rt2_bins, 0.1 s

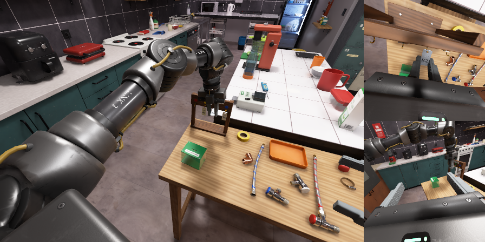R 447 -120 319, 9 99 -7, 99 -8 7, 110. L 707 271 170, 6 -14 -99, 18 -97 14, 19. Camera 122 48 615, 65 43 -63, 56 -83 0

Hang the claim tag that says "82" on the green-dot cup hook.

0 128 128 128 128 128 128 0 128 128 126 128 126 128 255
